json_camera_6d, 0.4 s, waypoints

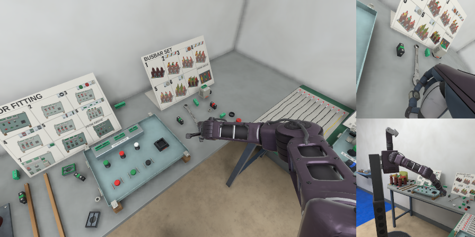R 102 83 802, 0 66 75, -1 -75 66, 6, tips 14 25 91, 15 50 92, 6 38 53, -8 35 48, -18 34 44. Base. Head -9 49. Camera 716, 0 -66 -75
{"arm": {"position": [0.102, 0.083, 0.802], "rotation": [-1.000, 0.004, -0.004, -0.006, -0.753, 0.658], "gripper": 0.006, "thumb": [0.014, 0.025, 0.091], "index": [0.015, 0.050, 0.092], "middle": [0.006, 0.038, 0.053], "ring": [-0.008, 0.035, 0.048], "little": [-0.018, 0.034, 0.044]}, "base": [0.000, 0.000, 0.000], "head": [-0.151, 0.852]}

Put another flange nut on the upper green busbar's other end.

{"arm": {"position": [0.067, 0.035, 0.755], "rotation": [-0.978, 0.157, -0.139, -0.210, -0.737, 0.642], "gripper": 0.000, "thumb": [0.015, 0.032, 0.088], "index": [0.016, 0.043, 0.088], "middle": [0.006, 0.038, 0.053], "ring": [-0.008, 0.035, 0.048], "little": [-0.018, 0.034, 0.044]}, "base": [0.000, 0.000, 0.000], "head": [-0.151, 0.852]}
